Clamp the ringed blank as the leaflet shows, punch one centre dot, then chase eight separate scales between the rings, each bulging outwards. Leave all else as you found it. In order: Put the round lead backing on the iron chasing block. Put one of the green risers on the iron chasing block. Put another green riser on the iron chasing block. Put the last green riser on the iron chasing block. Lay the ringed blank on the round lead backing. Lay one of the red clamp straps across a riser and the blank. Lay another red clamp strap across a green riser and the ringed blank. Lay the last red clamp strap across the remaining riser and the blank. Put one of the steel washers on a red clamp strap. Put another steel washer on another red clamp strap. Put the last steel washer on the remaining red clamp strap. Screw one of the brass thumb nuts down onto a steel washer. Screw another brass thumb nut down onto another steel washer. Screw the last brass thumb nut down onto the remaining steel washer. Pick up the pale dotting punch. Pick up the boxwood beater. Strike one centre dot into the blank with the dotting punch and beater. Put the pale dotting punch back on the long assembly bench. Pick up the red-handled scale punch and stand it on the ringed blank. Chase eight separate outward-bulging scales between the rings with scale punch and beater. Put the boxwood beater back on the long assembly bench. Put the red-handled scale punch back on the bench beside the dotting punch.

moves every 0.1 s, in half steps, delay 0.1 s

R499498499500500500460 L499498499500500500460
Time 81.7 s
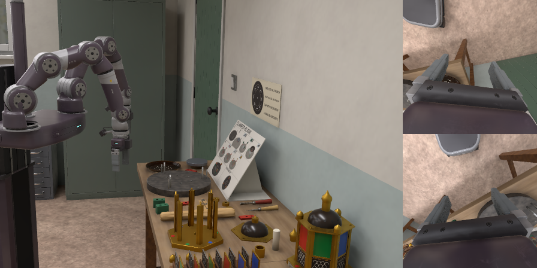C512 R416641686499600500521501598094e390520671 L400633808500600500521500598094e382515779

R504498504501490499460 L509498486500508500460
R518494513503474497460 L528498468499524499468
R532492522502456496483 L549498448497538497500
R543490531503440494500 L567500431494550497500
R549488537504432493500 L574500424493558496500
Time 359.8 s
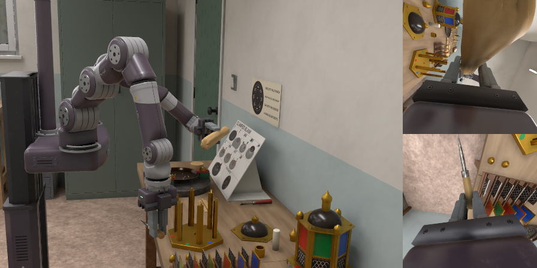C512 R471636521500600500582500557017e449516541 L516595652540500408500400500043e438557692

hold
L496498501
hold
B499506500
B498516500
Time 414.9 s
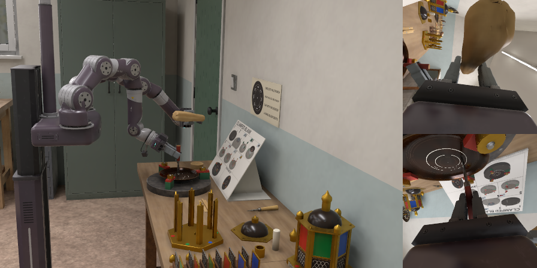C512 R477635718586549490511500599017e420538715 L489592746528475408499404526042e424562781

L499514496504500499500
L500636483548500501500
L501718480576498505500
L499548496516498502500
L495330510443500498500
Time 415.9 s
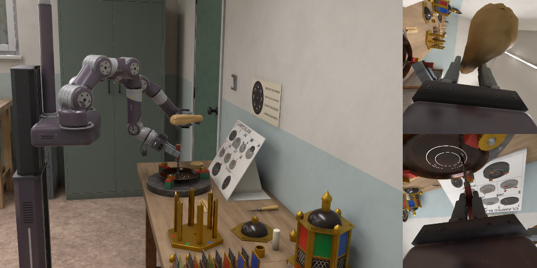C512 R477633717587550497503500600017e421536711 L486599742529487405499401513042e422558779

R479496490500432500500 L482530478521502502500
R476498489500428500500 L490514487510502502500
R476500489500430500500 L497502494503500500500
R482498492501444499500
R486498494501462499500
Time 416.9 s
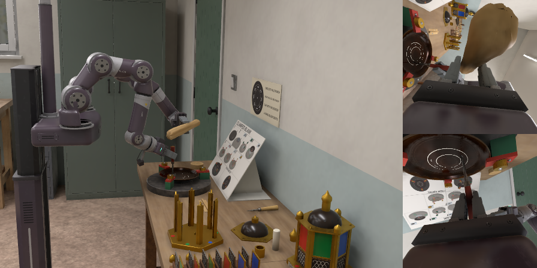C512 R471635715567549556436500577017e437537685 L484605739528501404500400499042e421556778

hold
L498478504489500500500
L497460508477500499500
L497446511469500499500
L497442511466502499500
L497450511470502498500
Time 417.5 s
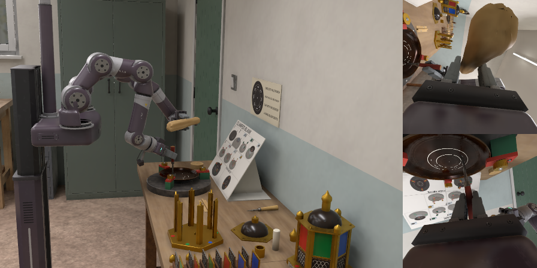C512 R471635715567549556436500577017e437537685 L484596741528484405500401516042e422557779

L497464508479500498500
L498478504
L497514497503500500500
L500636486547500503500
L499718482575498503500
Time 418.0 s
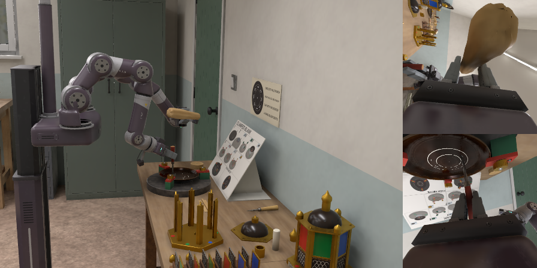C512 R471635715567549556436500577017e437538685 L484596742528478406499403523042e422562779

R500500500 L497544497514498500500
L497330511443500498500
R496494498 L496338501
R496490496499498501500 L491460481496502498500
R499490496500484500500 L494534467523500501500
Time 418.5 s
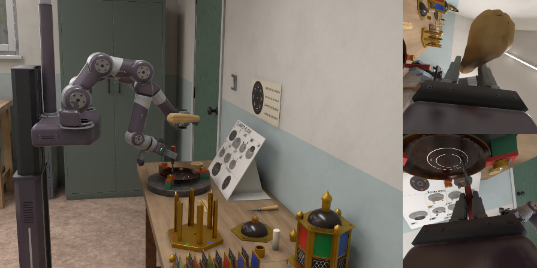C512 R470634715567549556436500577017e437536684 L483594741528478407500403523041e422557778

R497494491500466500500 L495552463531500501500
R495496486501446501500 L495546469528500501500
R489496480503432500500 L494530476520500501500
R488498476501428499500 L495514486511500500500
R488498476499432499500
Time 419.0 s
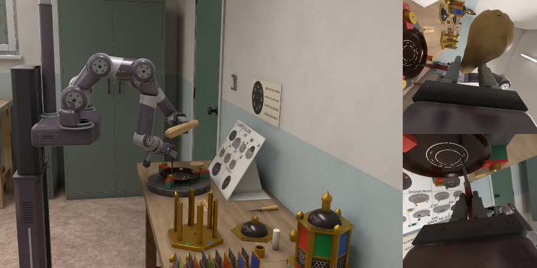C512 R469633712538548579410499543017e444536664 L482605733529499404500400501041e421554775

R491500481497446500500
R493502487497464500500
R497506494500482500500
R497508497
R497506500
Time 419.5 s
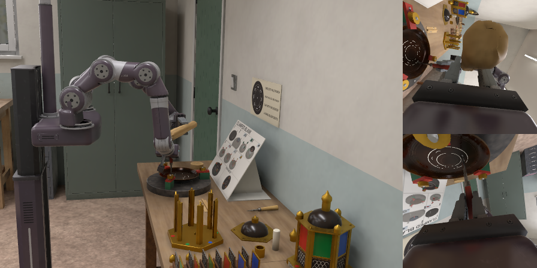C512 R468634709508549587400500509017e448539658 L483605733528501404500400499041e421554775

hold
hold
hold
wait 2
L499498501
hold
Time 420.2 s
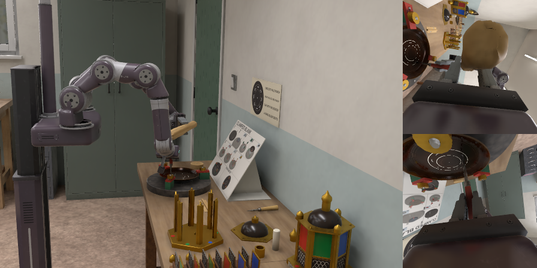C512 R468634709508548587400500509017e448539658 L482605733528501404500400499041e421554775

hold
hold
R497496500 L497498503497510500500
R496492501 L497498506497518500500
R500492506501504499500 L498498504500512500500
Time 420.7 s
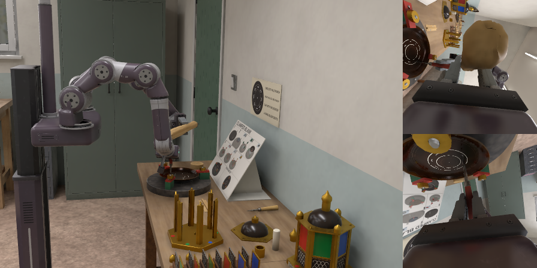C512 R468634709508549587400500509017e448538658 L482605734521500402500400500041e423557776

R501494507503506497500
R497500503
R497506500501500499500
R497506500501500499500
hold
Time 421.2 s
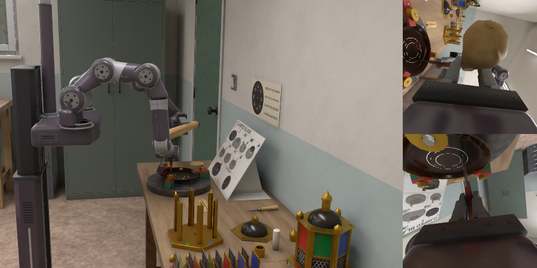C512 R468634710511547588401501512017e448540659 L482605734520501402500400499041e423557776

hold
hold
L497478503487500501500
L498458507476500501500
L498446510469500499500
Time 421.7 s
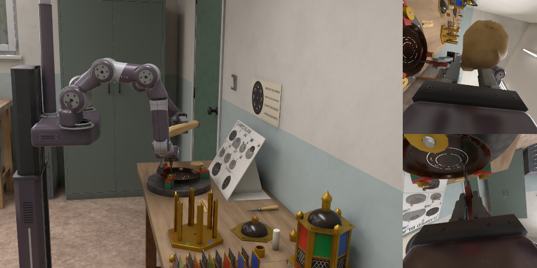C512 R468634710511547588401501512017e448540658 L483601735520492402500400508041e424558776

L497442511467502501500
L498450510470502501500
L498464507477500499500
L497480503
L497514500506500500500
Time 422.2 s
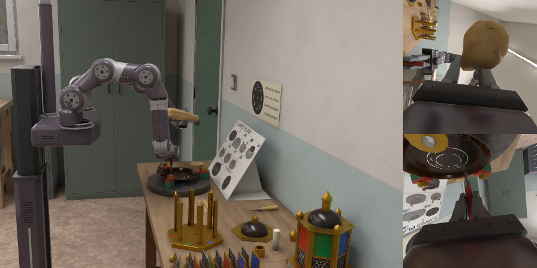C512 R468634710511547588401501512017e448540658 L483591737520472406501404529041e424559777

L499636487547500500500
L500718483575498498500
L497546497514498500500
L497328511445500503500
R497496500 L500336503455500499500
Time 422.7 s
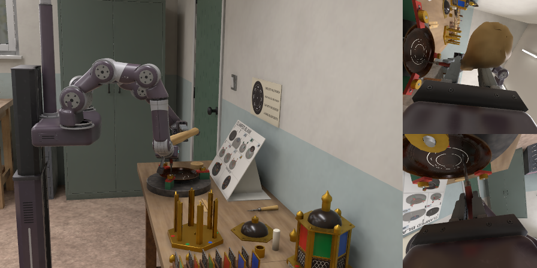C512 R469635710511547588401501512017e448539658 L483600736521483404501402518041e424562777

R496490498500498500500 L502458484494502497500
R502490496500484500500 L509536472521502499500
R504494493500466500500 L514554468530500499500
R505496487500448500500 L511544471527498499500
R503496480500436500500 L505528479520500501500
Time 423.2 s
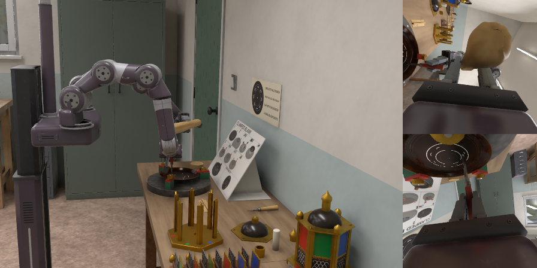C512 R469633708490546588401501488016e450541658 L486603730520495402500400505041e425559773

R502498476500432500500e518526502 L499512490511500500500e497504494
R502500479499436499500 L497502497
R502500484500450500500
R499500490500466500500
R497506497500484500500
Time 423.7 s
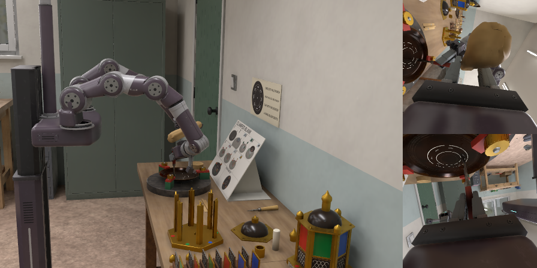C512 R471633703449547572419501442016e456552661 L486605728520501402500400500041e425559772

R497510500
R497506500
hold
hold
R497496500 L498480504489500500500
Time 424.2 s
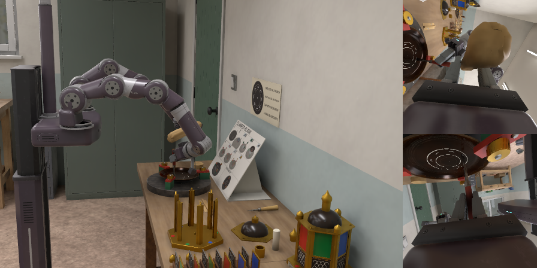C512 R471634703447546571420501440016e456555661 L486605728520500402500400500041e425559772

R497492500 L498460510477502499500
R499492501503502500500 L498446513467502501500
R498494504504504499500 L497442514465500500500
R500500503503504500500 L495448513470500501500
R499506501 L497464508480502499500
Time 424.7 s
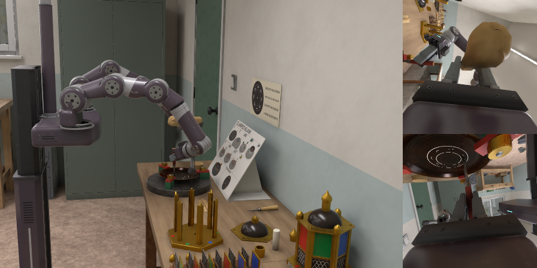C512 R471634704449545573419502442016e456554661 L486593732520476405501403525041e425561774

L496480504489502500500
L499514499504500499500
R497500500 L499636487548498498500
L498718483575498498500
L497548497514498500500
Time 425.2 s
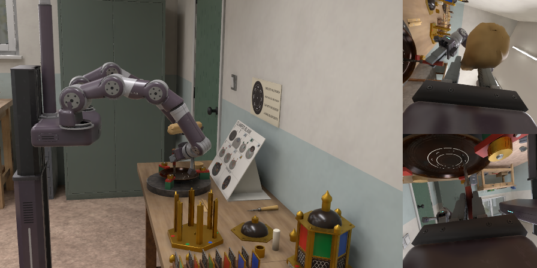C512 R471634704449545573418502442017e456555661 L486616730519500402500400500041e426570774

R497498500 L500328514443498504500
R494488500 L502332517
R494476500 L505444514496502498490
R499472501 L514518515523502498500
R501476501500500500500 L521534516531500498500
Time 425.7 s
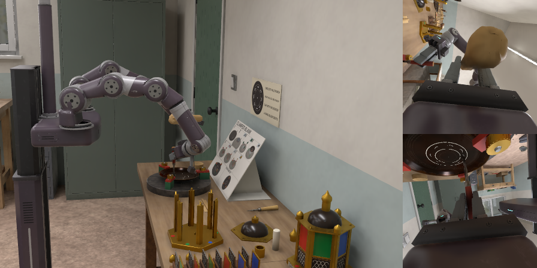C512 R471631704449545573418502442016e456551661 L488595733519485403501401515041e426561775

R499486501 L515528513527498499500
R496494498 L508516509518498499500
L503506503508500500500
hold
hold
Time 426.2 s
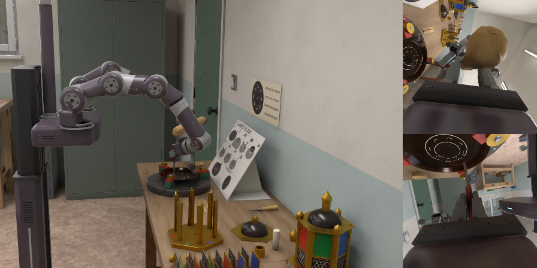C512 R471629704449545573418502442016e456550660 L491600735519500402500400500041e426561776

hold
hold
L494496500
R496498501 L493496498
hold
L496496498
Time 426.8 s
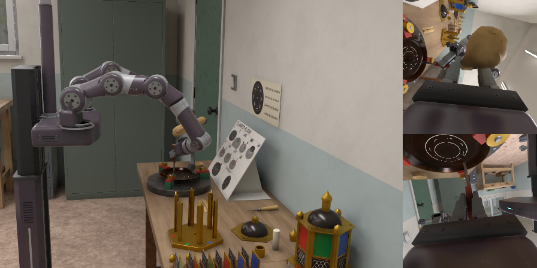C512 R471629704449545573418502442016e455550661 L491600735519500402500400500041e426560776

hold
hold
L497472500
R497494500 L499442501
R496472498 L501416504500496506500
R490450495 L501404507501490516500
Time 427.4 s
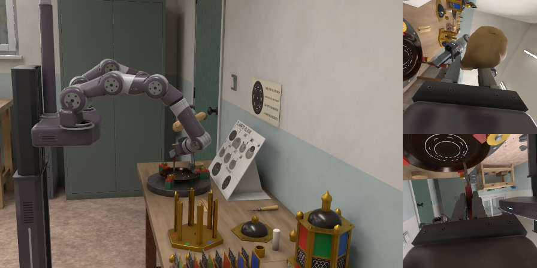C512 R471627704449545573418502442016e455548661 L492590736521501402502400500041e425551776

R475438480500506500500 L503402506502476534500
R454438461500510500500 L504410504503464552500
R444446443500516500500 L503428497503460561500
R441456432500520500500 L502446487500460561500
R444466424500524500500 L500460483496458562500
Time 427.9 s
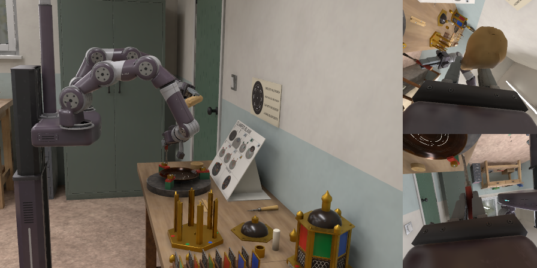C512 R460613693459546579412503453016e446528651 L493570736546519413547412505041e411522770

R446472419500526500500 L495470480493456562500
R450480415499528501500 L485478478491456558500
R456490413499532501500 L478484477490454556500
R463504408500534500500 L471492472490450556500
R468518409500534500500 L463502469489450555500
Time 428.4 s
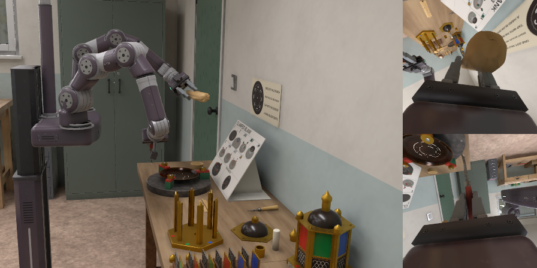C512 R448609670484545588402503481016e433519631 L489566729562545436577450540041e395503759

R477536414499528501500 L456510465486448552500
R482548426499522501500 L450518462486444549500
R491546447500514500500 L445526456486442546500
R497536470 L442532453488444539500
R499522487 L453530462491456528500
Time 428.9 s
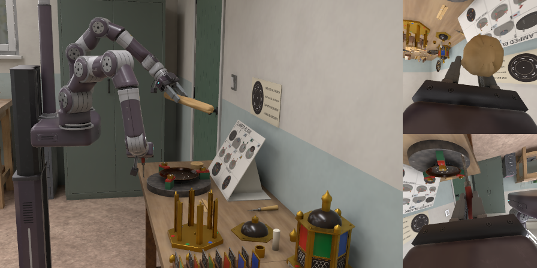C512 R445619653499545590400502498016e428528616 L475573718563568464558488580041e383493749

L468524475494468517500
L476520481495474513500
R497498503500502500500 L478518480495476510500
L477518475495476510500
L473534465495462510500
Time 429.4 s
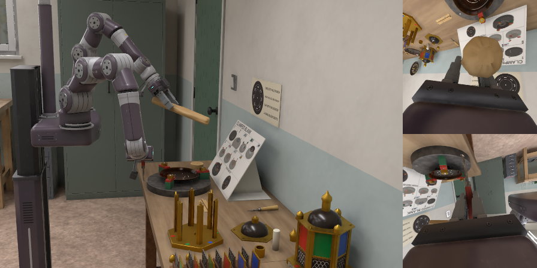C512 R445621653500545589400502498016e428529616 L469579712562575478537497593040e384490744

L469556455495442510500
L476570448496438504500e540536415
L493572449496446496500e549550409
L505560459496460493500e543552423
L508542473497474494500e530544447
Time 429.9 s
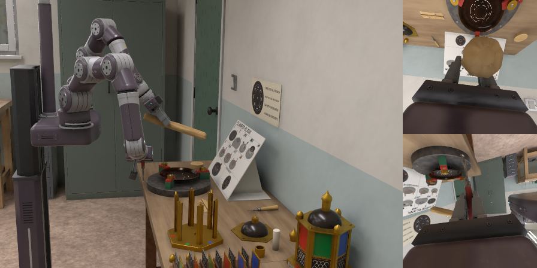C512 R445621652500545589400502499016e428529615 L464598700562577510485499599040e395499722

L505520487499488496500e516526471
L499506499497496497500e506512489
R497496503 Le500502497
hold
L499496501501500499500
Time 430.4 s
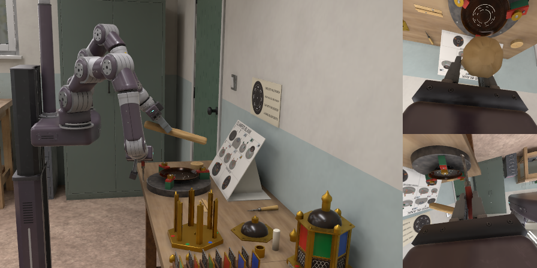C512 R445620653500545589400502499016e428529615 L465601698563577513479501598040e397502719

hold
L497496500 B500499500
B501494500
B501485500
B502475500
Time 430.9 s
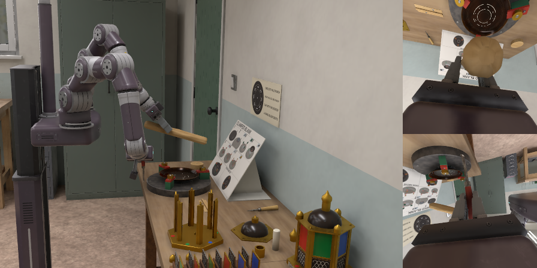C512 R445620651500545589400503499016e429529613 L466601696563577513479501598040e398502716

B503466500
B504458500
B504450500
B505445499
B505442499
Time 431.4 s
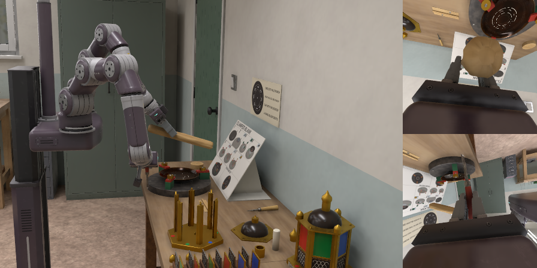C512 R453621627500545589400502499016e436529590 L473601672563577513479500598040e405503693

B506440500
B506438500
B506438499
B505440499
B505445500
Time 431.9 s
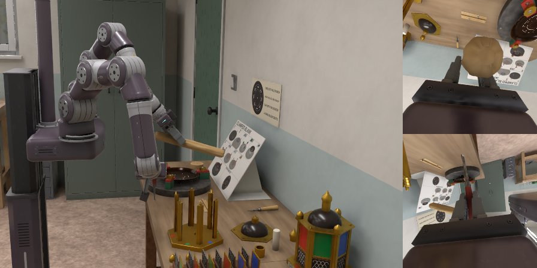C512 R463621595500545589400502499016e446529558 L483601640563577513479500598040e415502662

B504449500
B504456500
B503464500
B503472500
L497496506 B502481500
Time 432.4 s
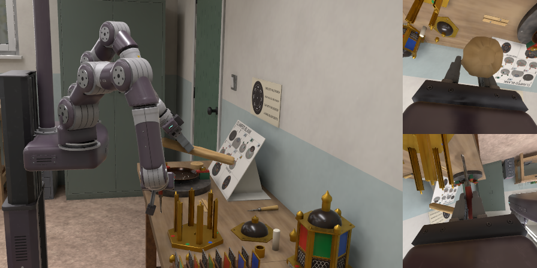C512 R469621574500545589400502499016e452529537 L490601619563577514479500598040e421502641

B501491500
hold
hold
hold
hold
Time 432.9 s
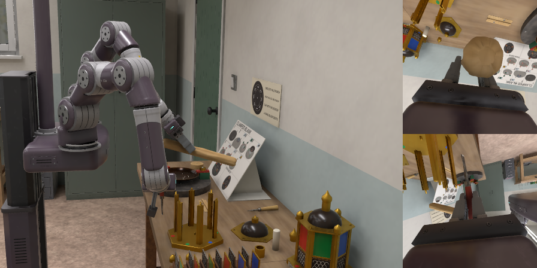C512 R470620573500545589400502499016e453529535 L490601618563577513479500598040e422502639

L499498496501500499500
hold
hold
hold
L496520504e504518496
